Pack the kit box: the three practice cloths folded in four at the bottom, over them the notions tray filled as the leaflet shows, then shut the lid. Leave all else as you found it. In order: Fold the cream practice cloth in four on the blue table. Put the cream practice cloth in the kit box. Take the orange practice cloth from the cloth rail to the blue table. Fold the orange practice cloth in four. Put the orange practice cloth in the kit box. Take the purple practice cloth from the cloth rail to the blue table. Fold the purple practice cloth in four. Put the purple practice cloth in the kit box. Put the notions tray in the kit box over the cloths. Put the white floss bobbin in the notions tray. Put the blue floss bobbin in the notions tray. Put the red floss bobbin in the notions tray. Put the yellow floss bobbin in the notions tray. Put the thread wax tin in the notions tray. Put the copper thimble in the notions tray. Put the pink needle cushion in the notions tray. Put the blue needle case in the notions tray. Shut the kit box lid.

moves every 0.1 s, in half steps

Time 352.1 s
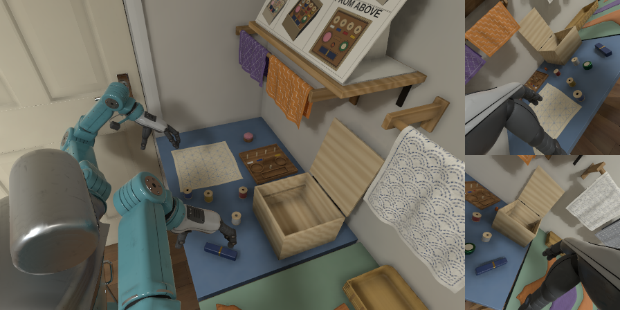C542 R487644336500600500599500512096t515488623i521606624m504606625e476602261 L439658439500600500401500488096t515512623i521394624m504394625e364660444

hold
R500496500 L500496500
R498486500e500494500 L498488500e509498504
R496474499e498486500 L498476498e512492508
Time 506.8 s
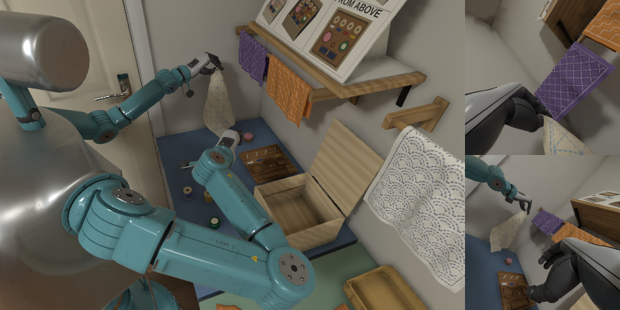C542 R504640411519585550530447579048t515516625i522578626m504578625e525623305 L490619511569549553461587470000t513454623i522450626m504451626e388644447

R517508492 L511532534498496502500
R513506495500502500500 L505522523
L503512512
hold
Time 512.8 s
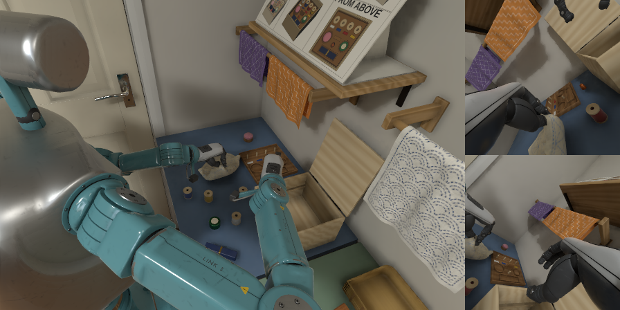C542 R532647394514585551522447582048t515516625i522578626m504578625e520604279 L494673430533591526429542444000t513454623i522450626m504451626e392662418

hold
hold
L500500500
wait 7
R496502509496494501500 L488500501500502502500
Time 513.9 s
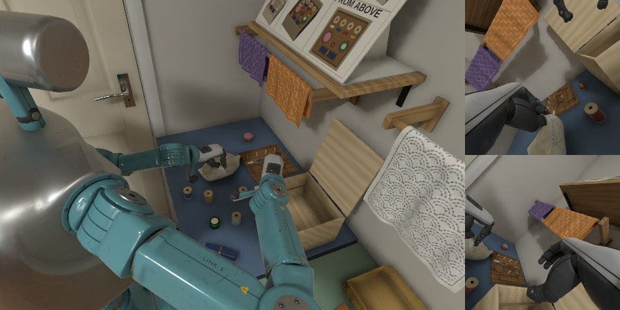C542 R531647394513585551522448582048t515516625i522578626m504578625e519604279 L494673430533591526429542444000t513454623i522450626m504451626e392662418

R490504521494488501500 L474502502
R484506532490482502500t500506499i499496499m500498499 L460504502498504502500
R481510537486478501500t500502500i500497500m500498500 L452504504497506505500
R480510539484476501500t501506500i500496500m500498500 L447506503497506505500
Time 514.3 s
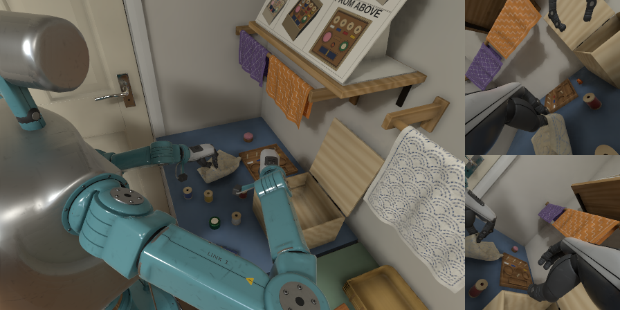C542 R528649401506589545511455589042t515519624i521575625m504577625e522607285 L485674431532592524426540446000t513454623i522450626m504451626e385664420

R480510539484476501500t501514498i500491499m500495499 L446506503497506505500
R479510537486476501500t500501500i500499500m500499500 L446506503497506505500
R479510535486476501500m500499500e517502552 L446506505497506505500e449502521
R478510533485476499500m500500501 L447510503497506505500e449500521
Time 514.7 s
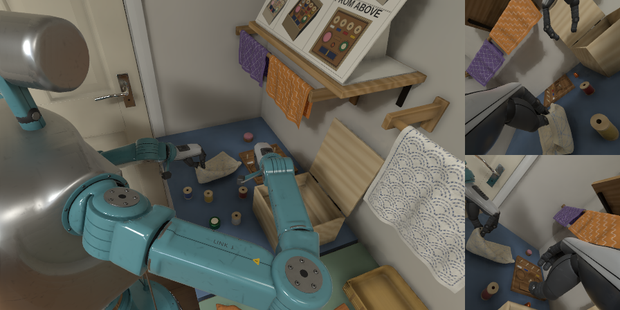C542 R523651408498594535495465593037t515522624i521573625m504574625e526609296 L473675431530593520423536448000t513454623i522450626m504450626e374666423

R480508533485476497500i500501500m500499500 L447510503497504505500
R480512531485476497500m500499500 L447508503497504505500
R480512531485476497500t500501500m501500500 L447510503497504505500
R480510529487476497500i500499500m500499500 L447512503499506504500
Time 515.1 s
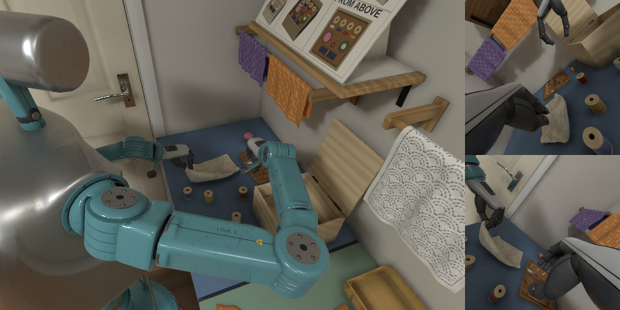C542 R519654414495597524478475594037t515521624i521573625m504574625e529611307 L462677432528594518420533450000t513454623i522450626m504450626e363665426

R481510527487476497500t500501500i500501500m500501500 L449512503499506504500
R486508519489482498500t500504500i500498500m500499500 L460508502497504505500
R489504515492488500500t500499500i500499500 L472506502
R495502507496494499500t500499500 L486504501
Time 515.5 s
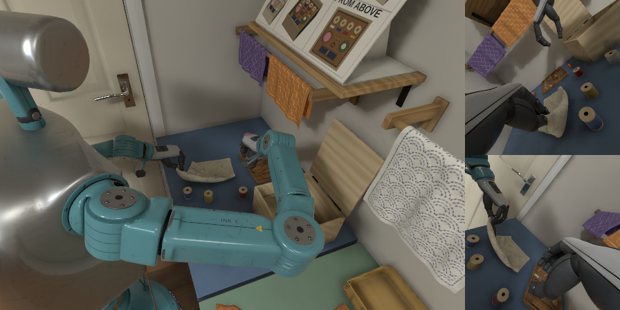C542 R516655418493598517466482592035t515522624i521572625m504573625e529612317 L454679432527595516418531452000t513453623i522450626m504450626e354664428

R498502502
hold
L500500500
hold
R495504507500498500500
R485510517498494498500
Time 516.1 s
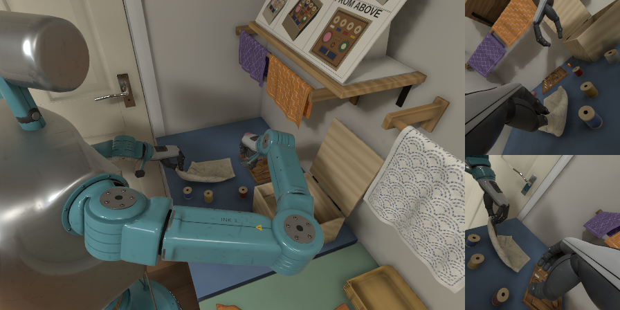C542 R516655419494598516465482592036t515521624i521572625m504573625e529612318 L454679432526595516418531452000t513453623i522450626m504450626e353664428

R474516532496490499500
R464524544495486497500
R457532550495484497500
R456536550495482497500e484512571 L500500500500502500500
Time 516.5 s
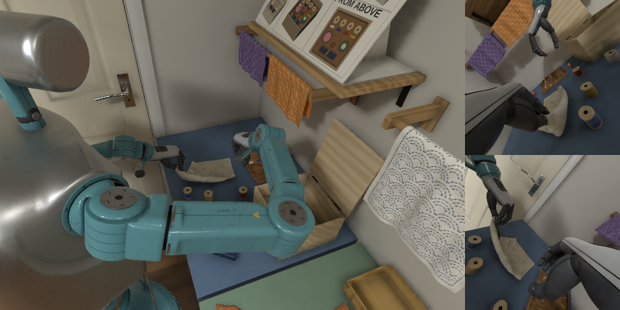C542 R509660427494599512456486589036t515521624i521572625m504573625e527615329 L454679432526595516418531452000t513453623i522450626m504450626e353664428

R457538550495482495500
R459540550495482495500
R461544545495482495500
R460546543495482497500
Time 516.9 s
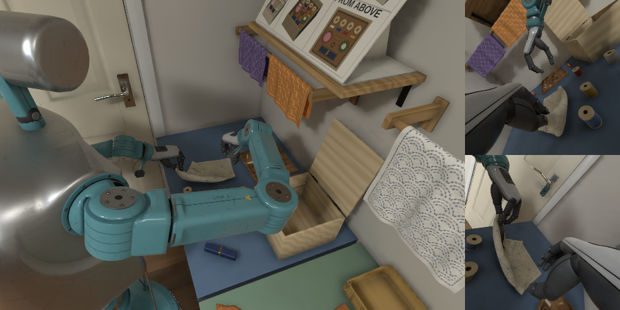C542 R500669437495600507444491583036t515521624i521572625m504573625e522618344 L454679432526595516418531452000t513453623i522450626m504450626e353664428

R462548543495484497500
R462550541495486495500
R461550539495488495500
R463554537495488497500
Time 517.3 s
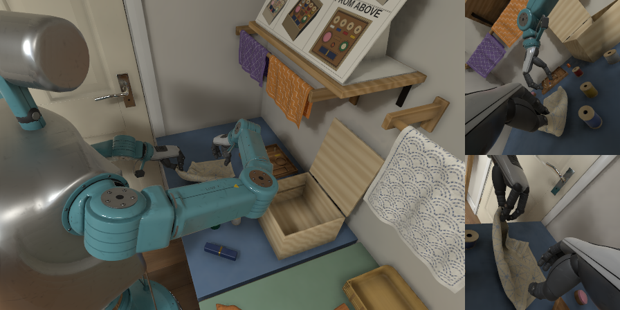C542 R492679445497600503435496576036t515521624i521572625m504573625e514623357 L454679432526595516418531452000t513453623i522450626m504450626e353664428

R470558531497490497500
R480564521499490496500
R488562511500492498500
R495548505
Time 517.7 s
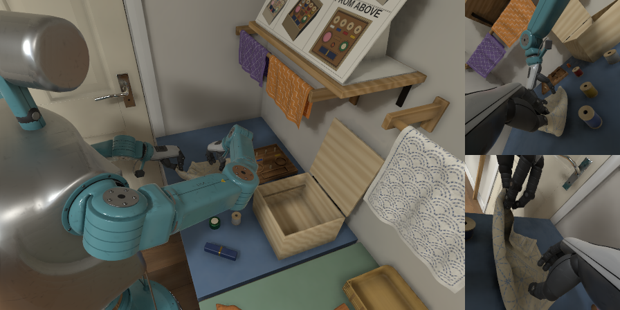C542 R488692450499600501430499571036t515521624i521572625m504573625e504628366 L454679432526595516418531452000t513453623i522450626m504450626e353664428

R500528502
R500512500
R500504500
hold
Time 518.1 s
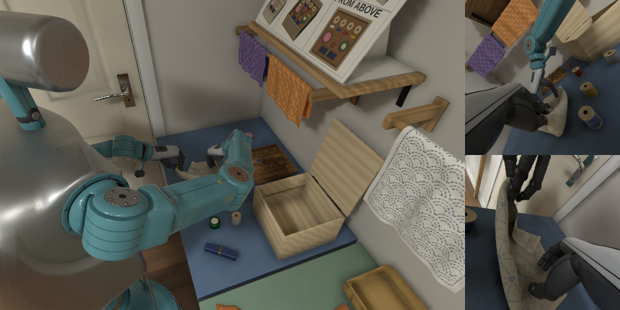C542 R487696450499600501430498571036t515521624i521572625m504573625e502630366 L454679432527595516418531452000t513453623i522450626m504450626e353664428

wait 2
R500502500
R500504500
R500506500
R500506500
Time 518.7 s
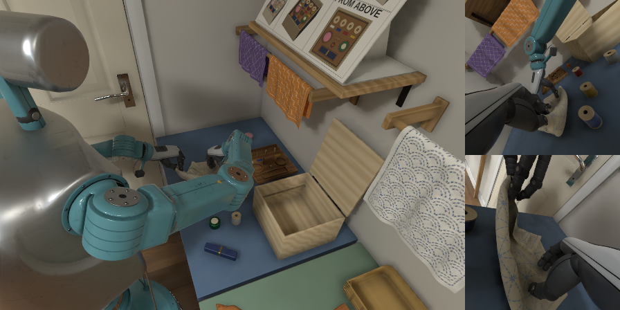C542 R487697450499600501430498571036t515521624i521572625m504573625e501630367 L454679432527595516418531452000t513453623i522450626m504450626e353664428

R500506500
R500506500
R500508500
hold
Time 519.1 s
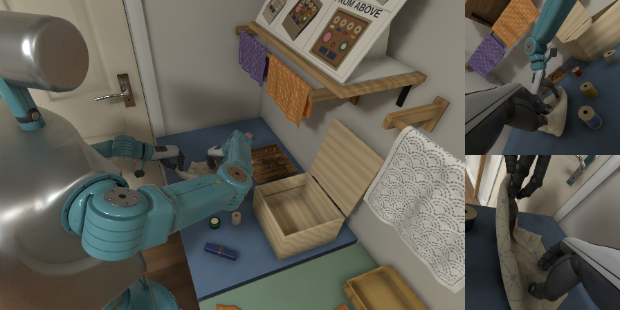C542 R487697450499600501430499571036t515521624i521572625m504573625e501630367 L454679432527595516418531452000t513453623i522450626m504450626e353664428

hold
hold
R500506498500500500500
hold
hold
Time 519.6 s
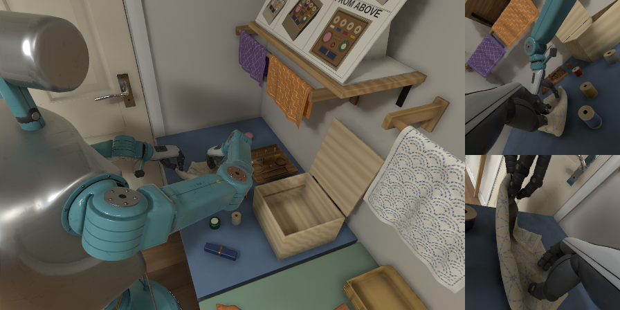C542 R487697450499600501430499571036t515521624i521572625m504573625e501630367 L454679432527595516418531452000t513453623i522450626m504450626e353664428

Rt500503500i500498500m500498500
Rt501511498i500493499m500497499
Rt502523494i499486497m500493498
Rt503529490i499482494m500490497
R500504500t502520493i499487496m500492498
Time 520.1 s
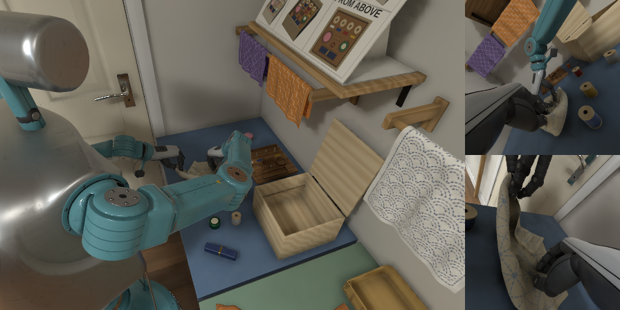C542 R487698450499600501430499571005t517542619i520558622m504565623e501631367 L454679432527595516418531452000t513453623i522450626m504450626e353664428

R500504500t498484505i501510503m500503502
Ri501511504m500504503
R500504500t499490504i501506502m500503502
R502508498t500504500i500498500m500499500
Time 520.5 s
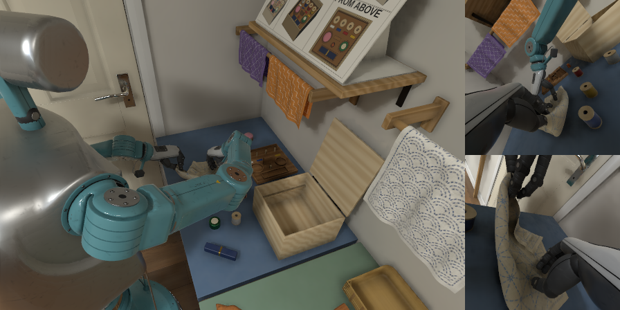C542 R487698450499600501430498571018t515532623i521564624m504565624e501631367 L454679432527595516418531452000t513453623i522450626m504450626e353664428

Rt501513497i500492498m500496499
Rt502520493i499487496m500493498
Rt503526488i499483494m500491497
Rt503521489i499486494m500492497
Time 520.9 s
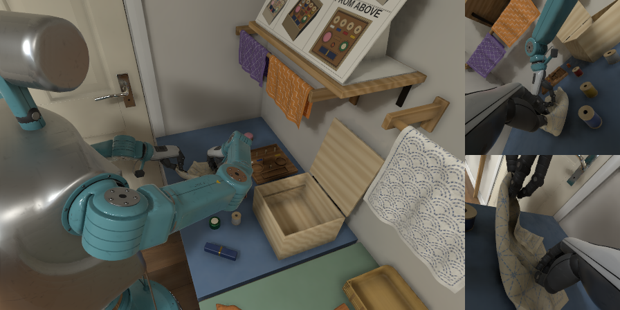C542 R487698450499600501430498571000t516544620i521557623m504558622e501631367 L454679432527595516418531452000t513453623i522450626m504450626e353664428

Rt503522489i499484494m500494498
R502506500t504522489i500483493m500495499
R502508500t505522488i500481492
Rt505523488i499481492m501493498
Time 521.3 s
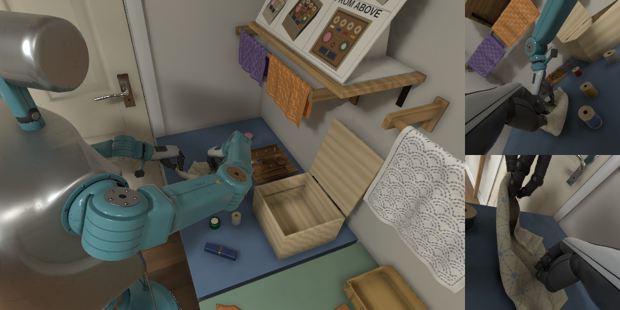C542 R487698451499600501430498571000t515547620i523555623m504556622e501631367 L454679432527595516418531452000t513453623i522450626m504450626e353664428

Rt505523487i497482492m501492497
R502506498t505524487i498481491
Rm500492497
R502508498i497481491
Rt505525486m500491496
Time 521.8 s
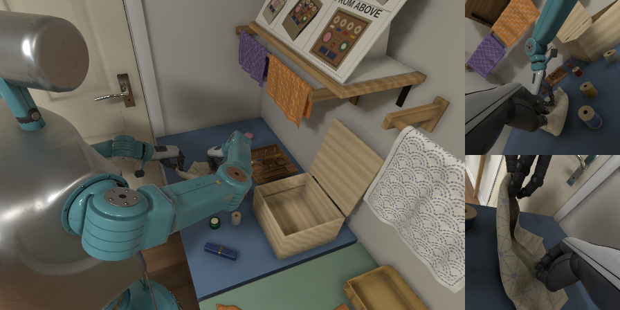C542 R487698450499600501430498571000t514547620i521555624m504555623e501631367 L454679432527595516418531452000t513453623i522450626m504450626e353664428

Ri499480491
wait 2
Ri500479490
Rm501491496
R502508498
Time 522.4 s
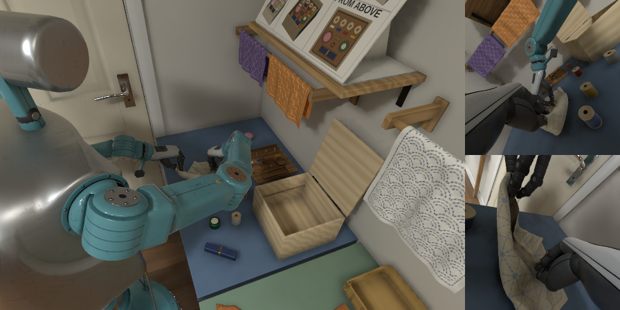C542 R487698451499600501430498571000t513547620i522553624m504556624e500631367 L454679432527595516418531452000t513453623i522450626m504450626e353664428

hold
Rt506526486m500490496
hold
R503504497
R503500495t506527485i497481490m501489495
R505490495
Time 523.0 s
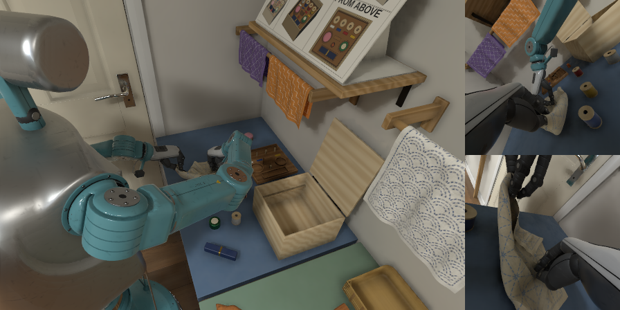C542 R487698450499600501430498571000t513547621i522553624m503556624e501631367 L454679432527595516418531452000t513453623i522450626m504450626e353664428

R505480495i497481490
R507474496500504500500
R507476494500506500500
R507476494500508502500
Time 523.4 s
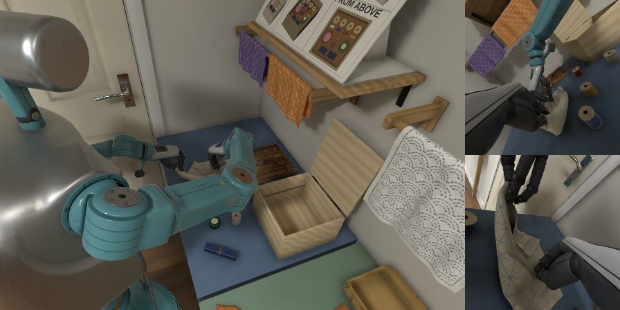C542 R489693449499600501431499573000t513548621i522552624m503556624e505629364 L454679432527595516418531452000t513453623i522450626m504450626e353664428

R509476492502508502500
R509478494502506502500
R505484495500504502500
R503490497
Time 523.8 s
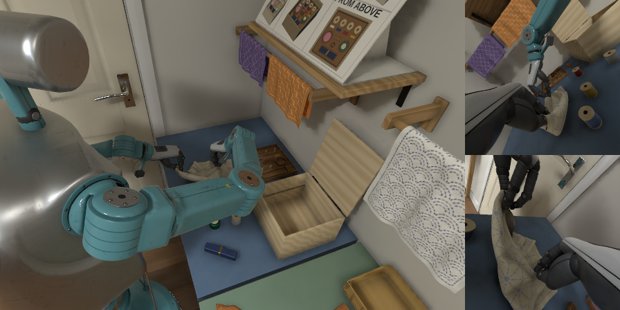C542 R490689448498600502435497576000t513548621i522552624m503556624e508628361 L454679432527595516418531452000t513453623i522450626m504450626e353664428

hold
hold
hold
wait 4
R506492499502508500500 L498494509
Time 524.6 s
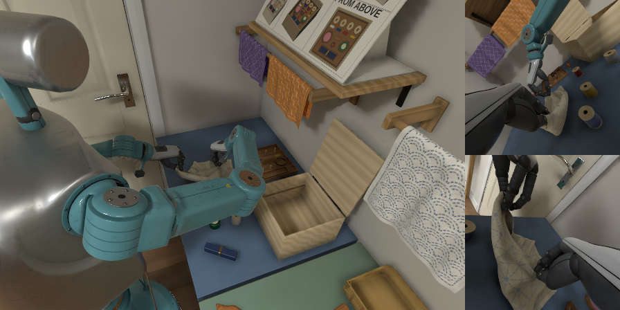C542 R490688448498600502435497576000t513548621i522552624m503556624e509628361 L454679432527595516418531452000t513453623i522450626m504450626e353664428

R511482496502516500500 L498488519
R519470494502524502500 L498480527498500502500
R521464491503530503500 L497476533
R523460491505532503500e535474464 L495472536498500502500
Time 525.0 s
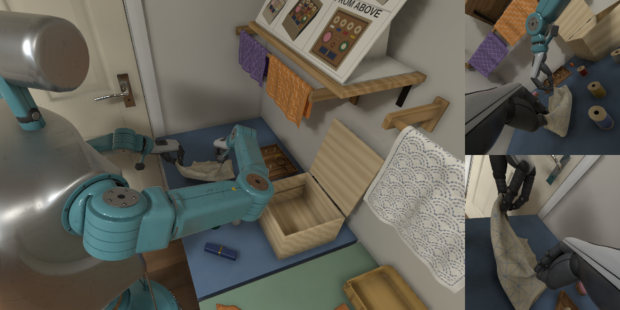C542 R494683447498600504448495585000t513548621i522552624m503556624e514625355 L454675438526595515418530452000t513453623i522450626m504450626e353662432

R521458493505532503500 L495472536498500502500
R520458496505532503500 L497470535498498502500
R520460496504532501500 L497470535
R518460496504532501500 L499468535498498502500e509476533
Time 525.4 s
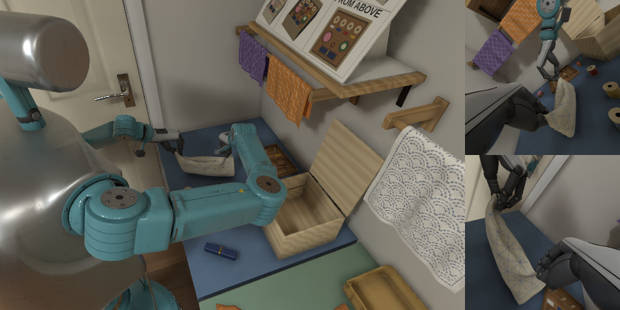C542 R498674445498600508469492595000t513548621i522552624m503556624e520620349 L453669445524596514418528451000t513453623i522450626m504450626e354658437

R518456498506532501500 L504464536498498502500e517476531
R518456498506532501500 L512462536498496502500e526480527
R518456498504532501500m502488494 L518462535498496502500
R516458499504532501500 L524460534500496502500
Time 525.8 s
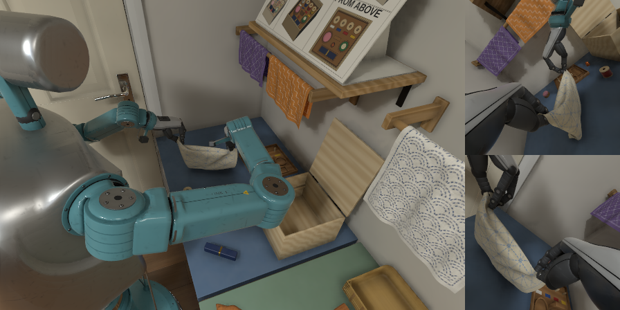C542 R502665445500599512492488599000t513548621i522552624m503556625e522617345 L455662453522597514418526449000t513453623i522450626m504450626e359654443

R514458499504532499500 L526460535500496502500
R514458499506532499500 L526460535498496502500
R512458499506532501500 L526460537498496502500
R508462500504532501500 L527462539500496502500
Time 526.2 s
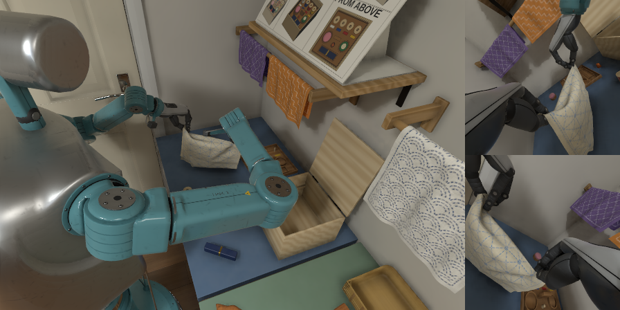C542 R505656445503599516515484598000t513548621i522552624m504556625e523615344 L460653460520597514419524446000t513453623i522450626m504450626e368649448

R507462503504532499500 L525464542500496502500
R503462503504530499500 L523466542
R503462505502528500500 L524468544498498500500
R502464508500528498500 L524470546498498500500
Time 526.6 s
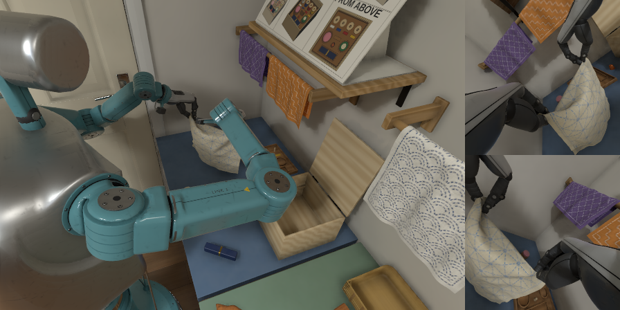C542 R506648446507598518536481592000t513548621i522552624m504556625e522613347 L466646469519597514420523444000t513453623i522450626m504450626e375644451

R502466510500528498500 L524470546
R503466512502526498500e490478529 L524470546500498502500
R501468512502526500500 L524472546500498502500
R501468512502526500500 L526472546498498502500
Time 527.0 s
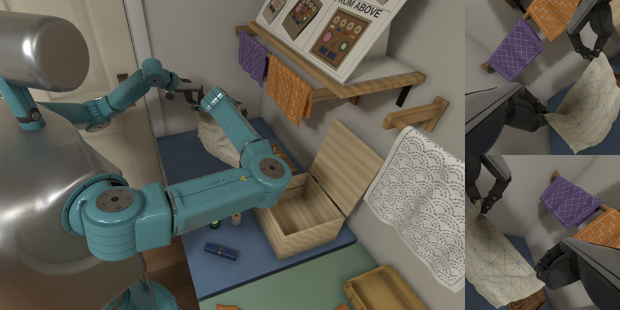C542 R507641448511598517553480583000t513548621i522552624m504556625e520609354 L471640479518598513421522443000t513453623i522449626m504450626e382637454

R499472513502526498500 L524476546
R498478511502520498500i497480490 L519480539500498500500
R498484509502514498500 L512488526
R499492504500508500500 L507492513
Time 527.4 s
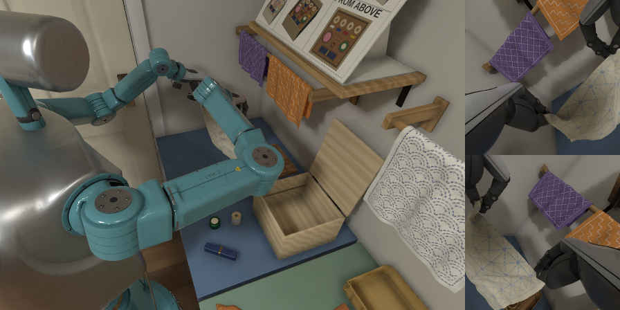C542 R507636450514598516564479574000t513548621i522552624m504556625e517607359 L475636486517598512421521442000t513453623i522449626m504450626e387631456

R500498502
L500500502
hold
hold
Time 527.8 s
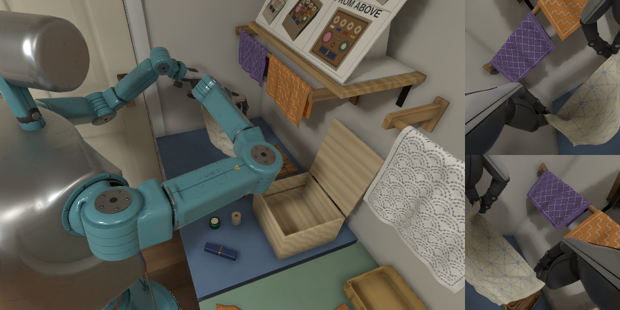C542 R507636451514598515565479573000t513548621i522552624m504556625e516607360 L475635487517598513421521442000t513453623i522449626m504450626e387631456

hold
hold
hold
hold
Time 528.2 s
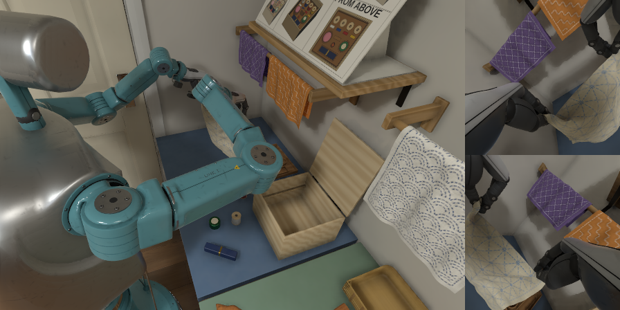C542 R507636451514598515565479573000t513548621i522552624m504556625e516607360 L475635487517598513421521442000t513453623i522449626m504450626e387631456

hold
hold
hold
hold
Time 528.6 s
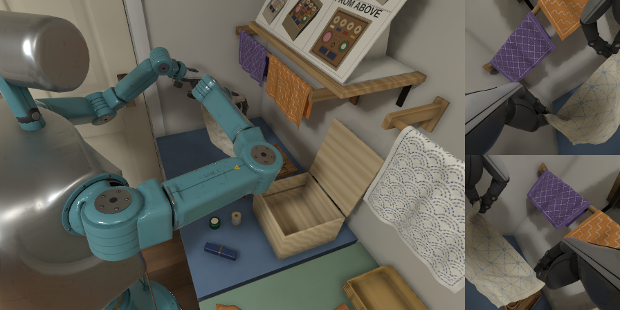C542 R507636451514598515565479573000t513548621i522552624m504556625e516607360 L475635487517598513421521442000t513453623i522449626m504450626e387631456

hold
hold
hold
hold
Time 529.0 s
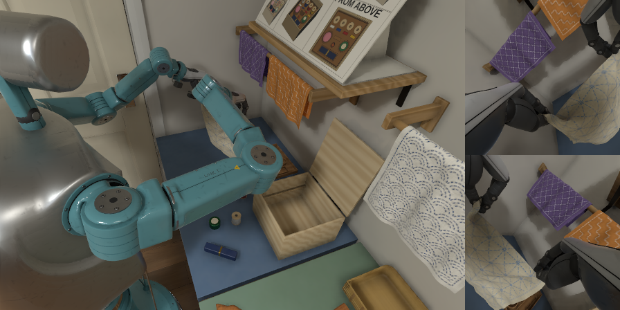C542 R507636451514598515565479573000t513548621i522552624m504556625e516607360 L475635487517598513421521442000t513453623i522449626m504450626e387631456

hold
hold
hold
hold
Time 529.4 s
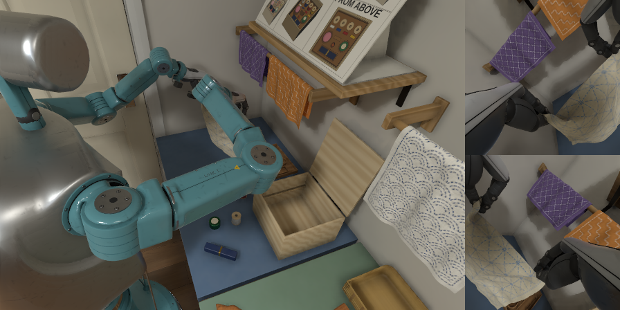C542 R507636451514598515565479573000t513548621i522552624m504556625e516607360 L475635487517598513421521442000t513453623i522449626m504450626e387631456

hold
hold
hold
R498506500 L497508503500498500500
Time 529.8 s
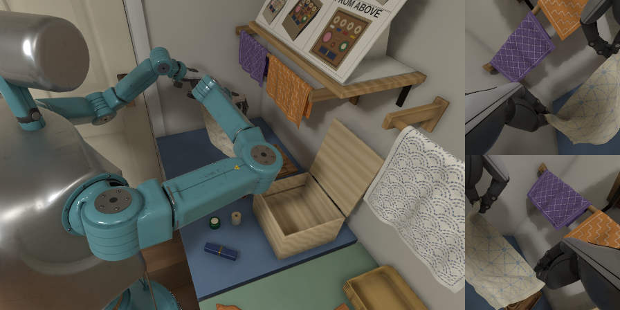C542 R507636451514598515565479573000t513548621i522552624m504556625e516607360 L475635487517598513421521442000t513453623i522449626m504450626e387631456

R497516503500502500500 L493520508500496500500
R493526504 L490530508500496500500
R493532504500502500500 L488538509498496500500
R488536501500504500500 L483542508498494502500
